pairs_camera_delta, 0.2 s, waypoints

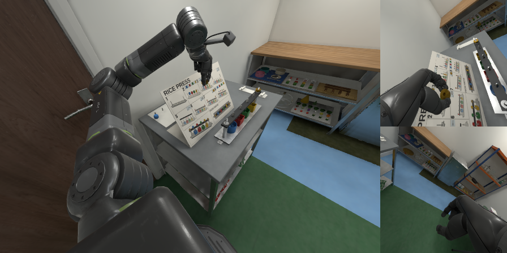R 583 171 44, 8 71 70, 76 -50 41, 12, tips 14 28 125, 15 66 126, 6 43 74, -10 41 66, -22 39 60. L 65 -197 545, 7 70 71, -33 69 -65, 20, tips 15 -29 124, 23 -63 125, 6 -65 126, -10 -43 56, -22 -42 51. Base. Head 50 41. Camera 521, -8 -71 -70

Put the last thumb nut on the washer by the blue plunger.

R: position x=+0 y=+0 z=+0 rotation rx=+0.0 ry=+0.0 rz=+0.0 thumb thumb_x=+0 thumb_y=+0 thumb_z=+0 index index_x=+0 index_y=+0 index_z=+0 middle middle_x=+0 middle_y=+0 middle_z=+0 little little_x=+1 little_y=+0 little_z=-1 | L: position x=+34 y=+48 z=-4 rotation rx=-0.1 ry=-0.7 rz=+0.0 grip=-15 thumb thumb_x=+1 thumb_y=-20 thumb_z=-6 index index_x=+0 index_y=+7 index_z=-2 middle middle_x=+0 middle_y=+13 middle_z=-5 ring ring_x=+0 ring_y=+0 ring_z=+0 little little_x=+0 little_y=+0 little_z=+0 | base forward=+0 left=+0 turn_left=+0.0 | head pan=-0.1 tilt=+0.0
